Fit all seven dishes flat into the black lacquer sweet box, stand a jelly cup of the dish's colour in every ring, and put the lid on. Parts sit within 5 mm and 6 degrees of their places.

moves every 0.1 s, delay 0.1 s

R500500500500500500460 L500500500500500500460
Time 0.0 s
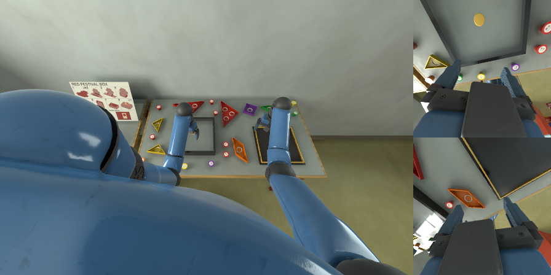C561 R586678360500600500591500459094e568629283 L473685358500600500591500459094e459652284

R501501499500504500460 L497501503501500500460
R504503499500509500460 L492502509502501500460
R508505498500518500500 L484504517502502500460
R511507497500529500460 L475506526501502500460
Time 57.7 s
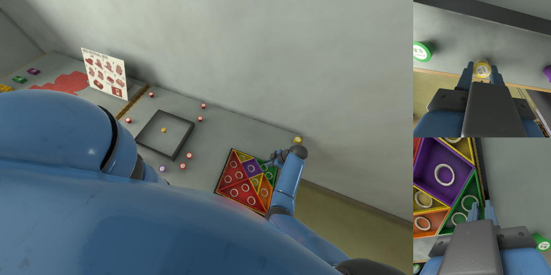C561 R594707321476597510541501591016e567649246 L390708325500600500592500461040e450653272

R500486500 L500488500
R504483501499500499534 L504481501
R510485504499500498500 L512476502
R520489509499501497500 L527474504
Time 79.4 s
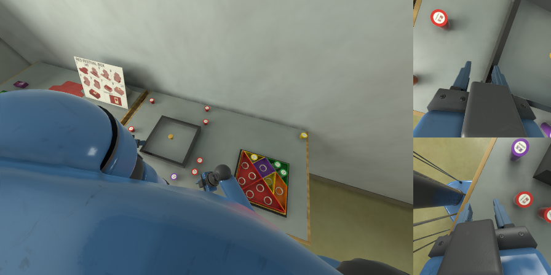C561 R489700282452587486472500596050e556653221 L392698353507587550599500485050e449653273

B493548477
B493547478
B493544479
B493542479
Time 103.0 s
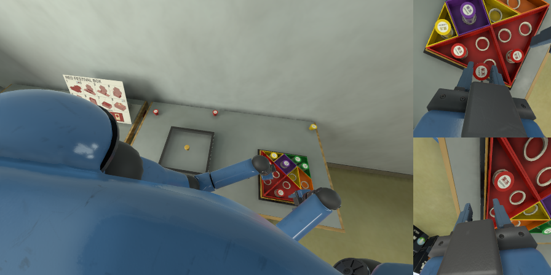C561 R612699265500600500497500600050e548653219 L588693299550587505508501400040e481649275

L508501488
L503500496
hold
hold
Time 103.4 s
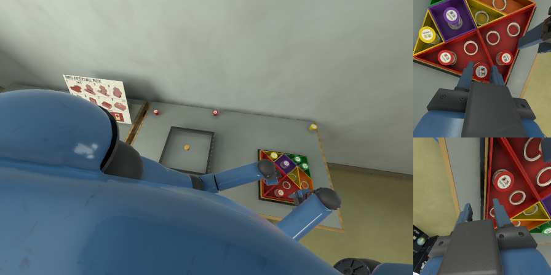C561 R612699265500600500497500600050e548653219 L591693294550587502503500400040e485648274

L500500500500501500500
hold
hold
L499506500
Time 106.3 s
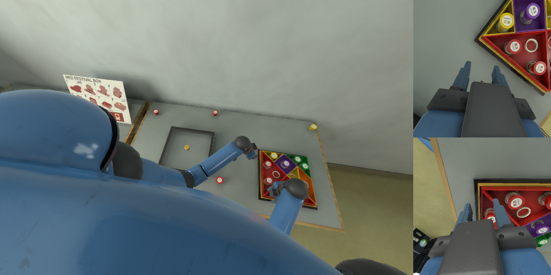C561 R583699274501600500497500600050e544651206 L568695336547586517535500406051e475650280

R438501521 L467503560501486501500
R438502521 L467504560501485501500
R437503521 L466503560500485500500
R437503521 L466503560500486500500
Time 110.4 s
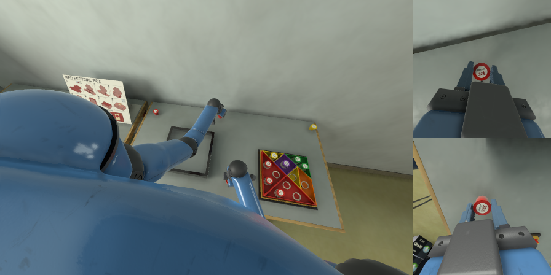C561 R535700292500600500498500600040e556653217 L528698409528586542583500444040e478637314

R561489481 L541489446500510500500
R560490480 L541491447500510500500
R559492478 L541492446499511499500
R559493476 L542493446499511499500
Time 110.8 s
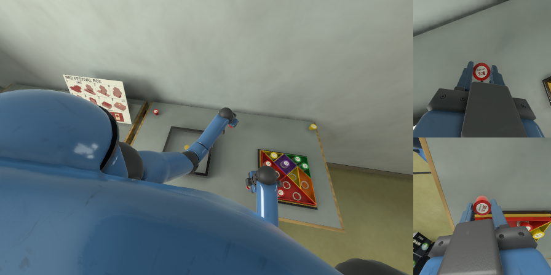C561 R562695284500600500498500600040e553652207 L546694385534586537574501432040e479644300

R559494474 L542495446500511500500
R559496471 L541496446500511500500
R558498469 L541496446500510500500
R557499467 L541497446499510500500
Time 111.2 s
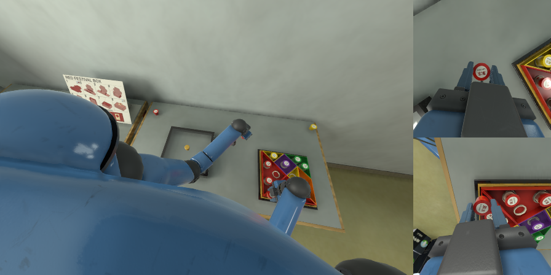C561 R587693272500600500498500600040e544651206 L565691361539586531562501421040e481646291

R556501465 L541498446499511500500
R555503464 L541499446500511499500
R547505467 L541501446500511499500
R537505473 L541501446500510500500
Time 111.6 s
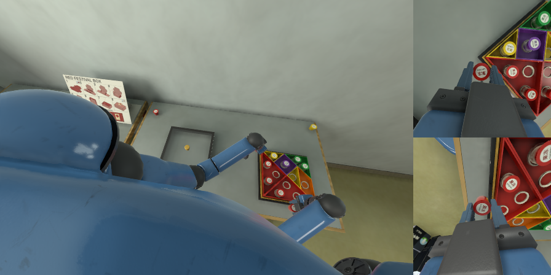C561 R611694257500600500498500600040e543652216 L583691337544586525548501412040e486646285

R524504483 L541501446500510500500
R512503492 L539502447499510500500
R504502497 L533502455499509500500
L526503465500507499500
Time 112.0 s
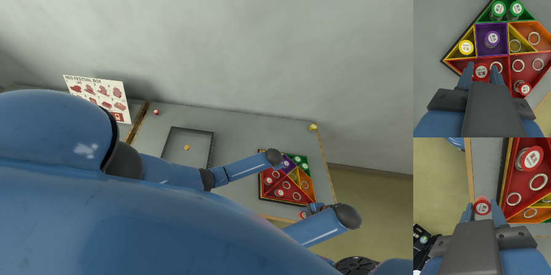C561 R620696251500600500498500600040e547653220 L600692314547587518535501406040e495643280

R500500500 L516504478500505499500
L508503489
L503502496499501500500
hold
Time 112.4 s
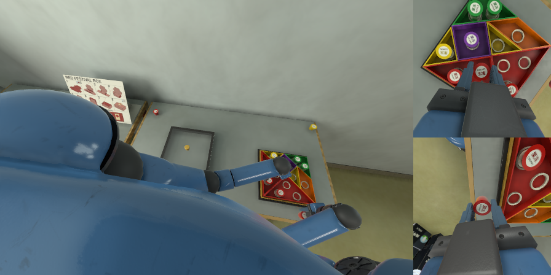C561 R620696250501600500498500600040e547653220 L607694305548586515529500404040e501641278

hold
hold
hold
L499505500
L498511500
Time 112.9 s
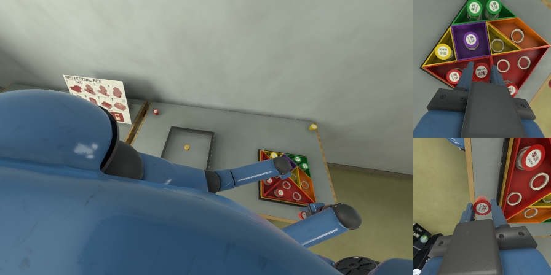C561 R620696250501600500498500600040e547653220 L607694305548586514529500404040e501641278

L497514500
L498514499
L499512499
L500509500
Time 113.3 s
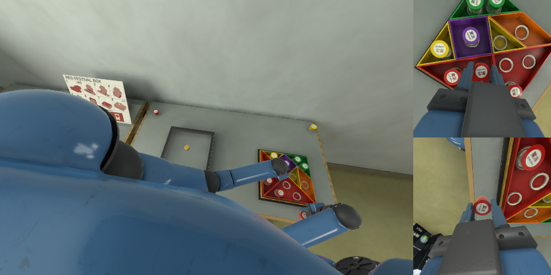C561 R620696250501600500498500600040e547653220 L606699305548587514529500404040e500641278

L500507500
L500504500500500500510
hold
hold
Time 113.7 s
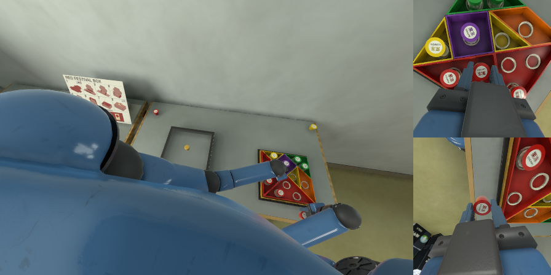C561 R620696250501600500498500600040e547653220 L606703305548586514529500404040e501641278

hold
R500499501 L500498500
R502499507 L500491500
R504499516 L499485501
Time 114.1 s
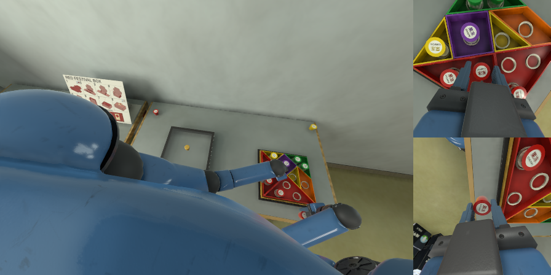C561 R620696251501600500498500600040e547653220 L606703305548586514529500404050e501641278

R508499529 L492485504500499500500
R511498540 L484488510500497500500
R511498542500499501500 L471491518500494500500
R509498536 L459494526500491500500
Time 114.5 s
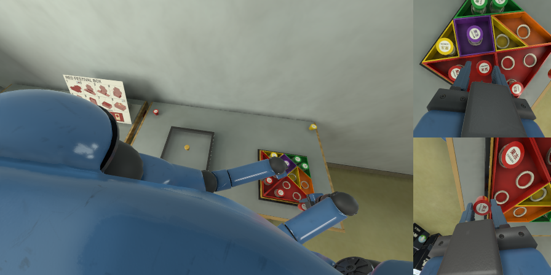C561 R623696263501600500498500600040e555653224 L603696308548586515531500405050e497643278

R506498523501500500500 L449497531500489500500
R502499511 L443498534500488500500
R500499504 L441499534500488500500
L442500535501488501500
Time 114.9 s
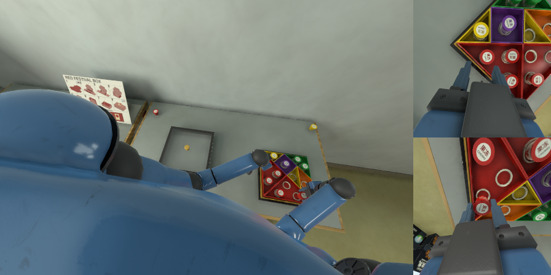C561 R626695273500600500497500600040e562653228 L581694320545586522545499411050e481649277

L442501535501487501500
L442502536500487500500
L442503536500487500500
L442502535500488501500
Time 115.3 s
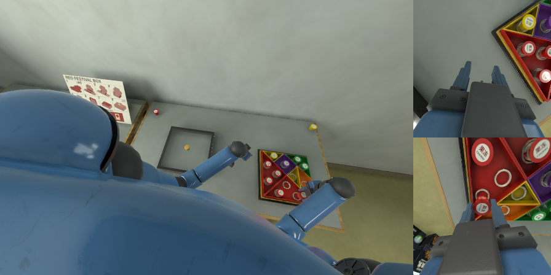C561 R626695274500600500497500600040e562653229 L556695335540586530561499421050e466652274

L441502535500488501500
L441502535501487500500
L442502535501487500500
L442502536500487501500
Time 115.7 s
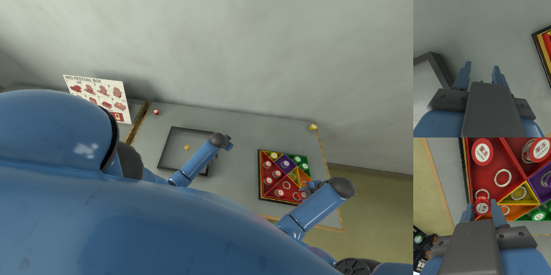C561 R626695274500600500497500600040e562653229 L530695351534586537574499433050e458653269

L441502536500487501500
L441501535501488501500
L441501535501488501500
L441501536500487500500
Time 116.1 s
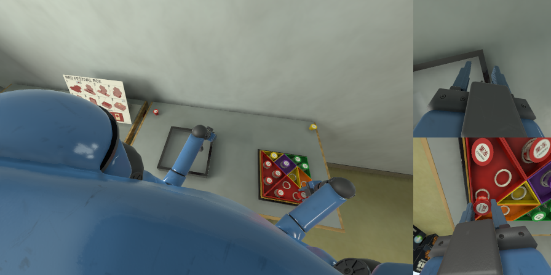C561 R626695274500600500497500600040e562653229 L504696366526587543586500448050e456653268

L440501536500487500500
L441500536500487501500
L441501535500487501500
L441501535500488501500
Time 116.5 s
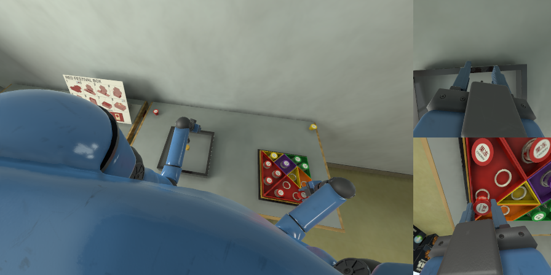C561 R626695274500600500497500600040e562653229 L479696381518587547594499465050e457653275

L440501535501488501500
L440501535501487501500
L440502535500487501500
L440503535500487500500
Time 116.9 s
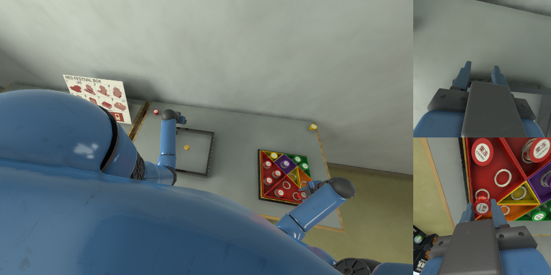C561 R626695274500600500497500600040e562653229 L453697396509586549599500483050e454651287

L441503536500487500500
L440503535500487501500
L440503535500488501500
L442503534500488501500
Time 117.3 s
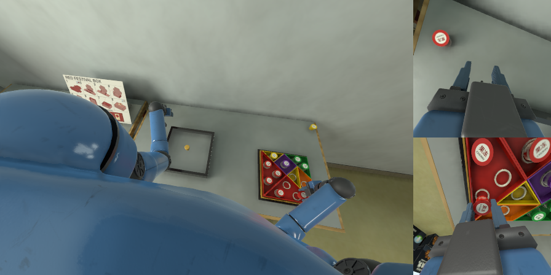C561 R626695274500600500497500600040e562653229 L427698410499587550600499502050e447645304

L450502529500489501500
L460501522501492500500
L475501514501495500500
L488501507500497501500
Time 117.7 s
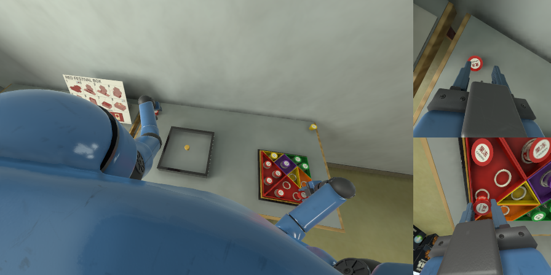C561 R626695274500600500497500600040e562653228 L405700423492587549598499517050e437634320

L496500503
L499499501
hold
hold
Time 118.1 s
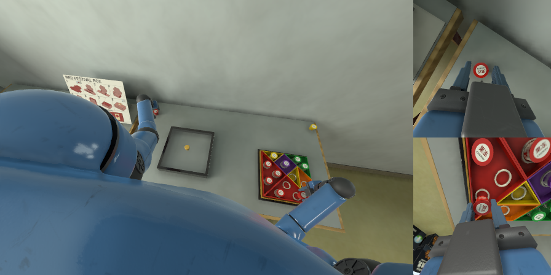C561 R626695274500600500497500600040e562653229 L402700425490587549598500520050e435631323

hold
R500506499 L500504501
R501512499 L500507501
R501515499 L501508501
R501514500 L501509501500500499500
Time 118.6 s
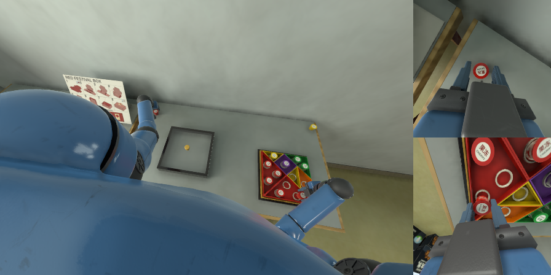C561 R626698274500600500497500600040e562653228 L402702425490587549598500520050e435630324

R500513500 L500508500
R500510500 L499506500500500500497
R499507499 L499504500
R500503499500500500511 L500502500
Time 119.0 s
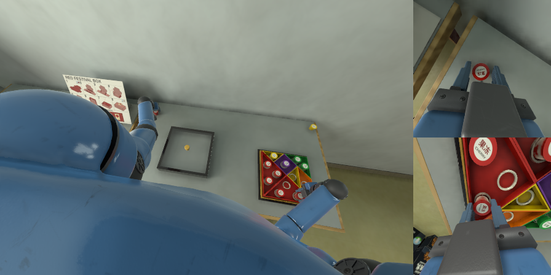C561 R626704273500600500497500600040e561653228 L402705425491587549598499520050e434628326

R500501500
L500500499500500500497
hold
L500500499500500500497
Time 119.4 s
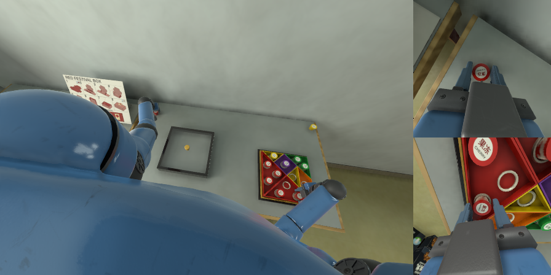C561 R626705274500600500497500600051e561653228 L402706425490587549598500520044e434628326

hold
L500500500500500500497
hold
R500499500 L500499500
R500492500 L500494500
R501484500500501500500 L501489499
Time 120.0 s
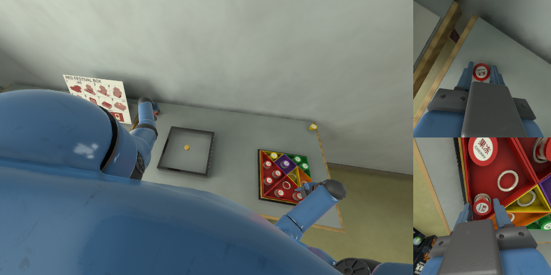C561 R626705274500600500497500600051e561653228 L402706425490587549598500520040e434628326

R505483503500506501500 L507484495500503500500
R510487507500513503500 L515481488500506500500
R517492514501522505500 L526481478500511500500
R524495520501530506500 L536481470500515500500
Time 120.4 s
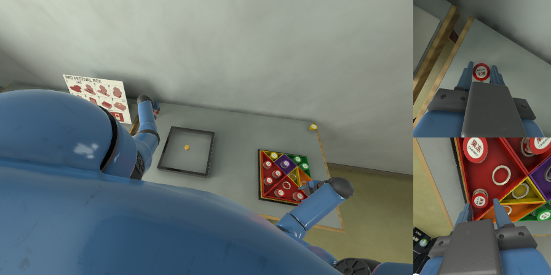C561 R629698275498600500507500600051e565652230 L405700423493587549599500516040e437634320

R531496525503538508500 L544482462500519500500
R536497529505543508500 L551483457500522500500
R538499532506546508500 L554486454500523500500
R538500533507547507500 L554488453500524499500
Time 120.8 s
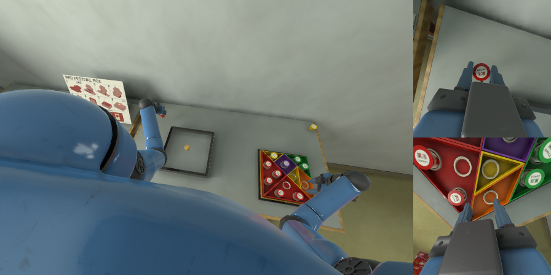C561 R641697286489599508558500581051e580648239 L423692407506587550599500488040e445646302

R539501533509547505500 L555492453500524499500
R540502532510547503500 L554494454500523499500
R542503532510547501500 L554496453500524500500
R543503532510547499500 L554498452500524500500
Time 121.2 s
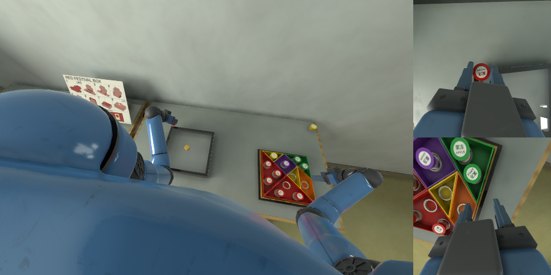C561 R659697301493596528597501523051e593641245 L447687386522587545589500455040e452652284

R543503531510547497500 L555500452500524499500
R543504530510546496500 L554500452500524499500
R538504526508540495500 L554501452500524499500
R531503520506533495500 L554502452499523499500
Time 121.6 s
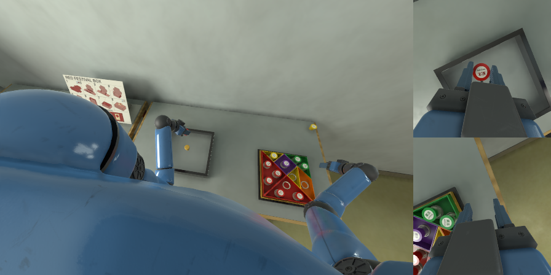C561 R678699314519591538589501454051e599637251 L471687366536586535568501427040e456653267

R520502513504522495500 L553502451499523499500
R510502507502511497500 L552502451500524499500
R504501502501505498500 L553503450500524499500
L553503450500524500500
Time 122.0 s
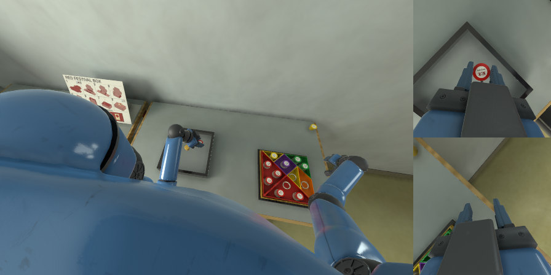C561 R687701320536587534567501426051e602632256 L494687344546587520539500408040e454652255

L552503451499524500500
L552503452499523499500
L552503451499523499500
L551503450500524499500
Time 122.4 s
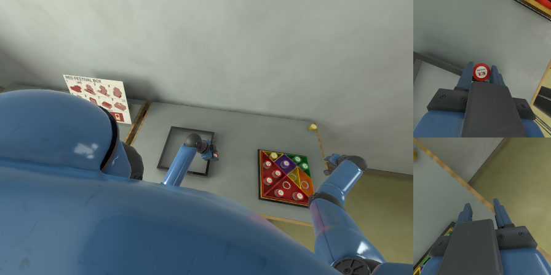C561 R688700321538586533566500425051e602633256 L517689323549587503504500400040e448652254

L551502450500524499500
L552502451499523499500
L552503451499523499500
L551503451499524499500
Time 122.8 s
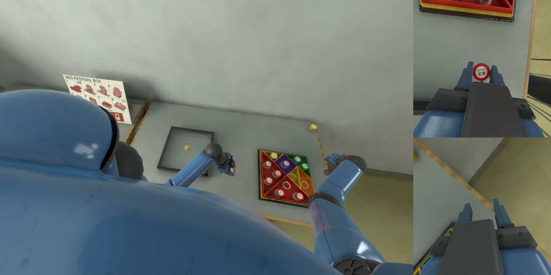C561 R688700321538586533566500425051e602633256 L539690302547587485470501405040e449653262

L551502451499524500500
L550502451500523500500
L544502457500520499500
L536501465499517499500
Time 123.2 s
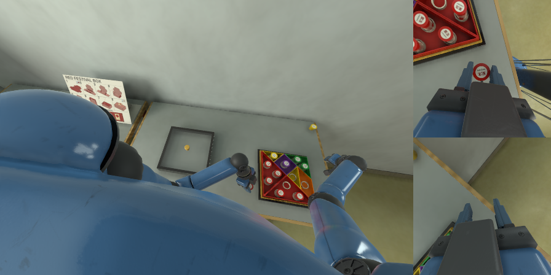C561 R688700321538586533566500425051e601633256 L561691280539587470439500421040e464653270

L524501477499511500500
L512501488500506500500
L504501495
hold
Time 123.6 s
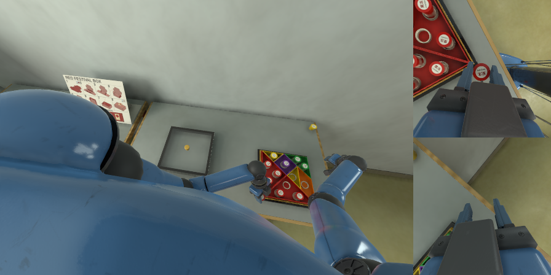C561 R687701321538586533566500425051e601633256 L571692270533587463425500433040e475651272

hold
hold
hold
B500497503
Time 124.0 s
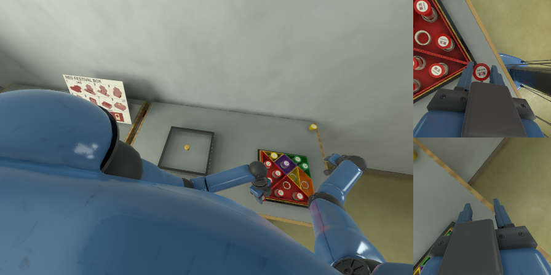C561 R688700321538586533566500425051e601633256 L572692269533587463425500434040e475651272

B500491509
B500482516
B501475523
L503500499 B501468530
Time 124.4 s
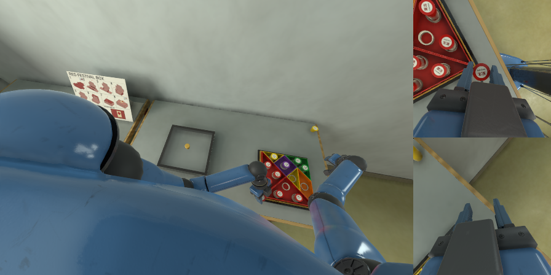C561 R688700320538586533566500425051e602633255 L572692269534586463425501434040e476651272

B501462536
B501456541
B502453545
R500500500 B503450548
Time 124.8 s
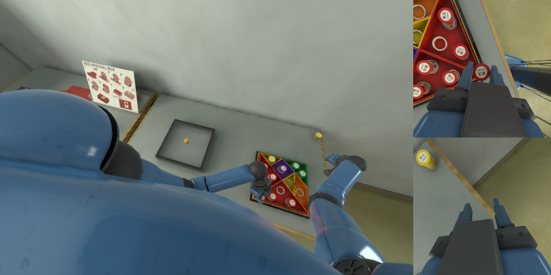C561 R688700321538586533566500425051e600633256 L572692269533587463425500434040e474651274

B503448549
B502447550
B502448550
B503449549
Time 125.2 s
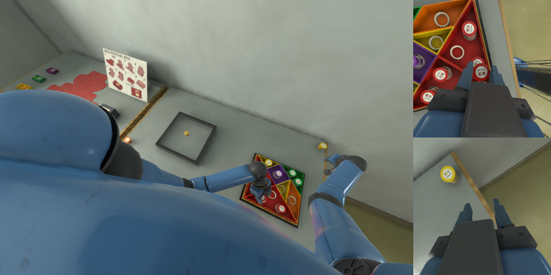C561 R687701321538586533566500425051e599633255 L572692269533587463425500434040e473651274

B503451546
B502455543
B501461538
B501466532
